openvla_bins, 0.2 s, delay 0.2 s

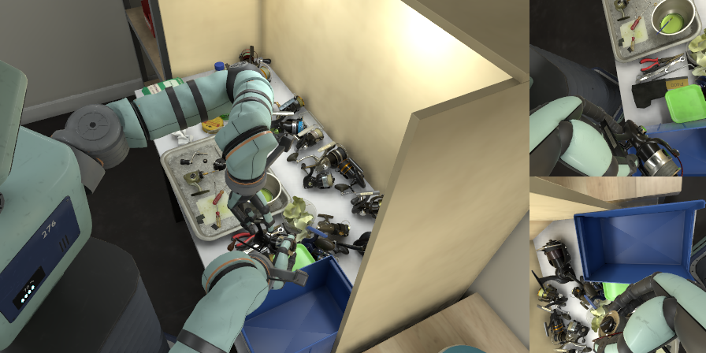R 46 129 763, 44 -56 70, -2 78 63, 32, tips 12 18 105, 18 59 106, 4 64 106. L -4 93 761, 49 79 36, 72 -13 -68, 17, tips 13 -24 103, 13 -71 106, 6 -38 53. Camera 921, 0 -66 -75

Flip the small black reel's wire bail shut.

130 131 129 143 112 148 30 128 135 126 127 124 127 128 127 128 128 128 128 128 128 128 8 128 127 128 128 128 128 128 128 128
